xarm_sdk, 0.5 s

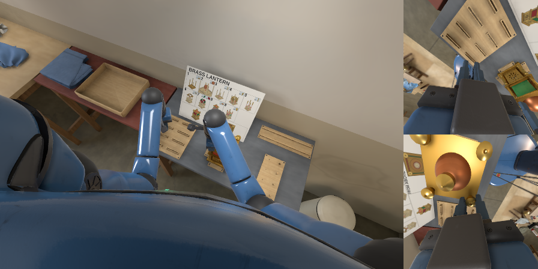R 414 57 192, 0 0 -100, -98 -20 0, 24. L 450 298 189, 0 0 -100, 42 -91 0, 13. Base. Camera 91 16 948, 43 12 -89, 26 -97 0
right.set_servo_cartesian([414.3, 57.1, 191.6, 179.9, -0.1, -78.2])
right.set_gripper_position(219)
left.set_servo_cartesian([449.8, 297.7, 188.9, 179.9, -0.2, 25.0])
left.set_gripper_position(120)
base.move(0.0, 0.0, 0.0)

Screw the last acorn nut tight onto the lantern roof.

right.set_servo_cartesian([414.4, 57.0, 192.5, 179.9, -0.1, -114.0])
right.set_gripper_position(355)
left.set_servo_cartesian([449.8, 297.6, 188.9, 179.9, -0.2, 25.0])
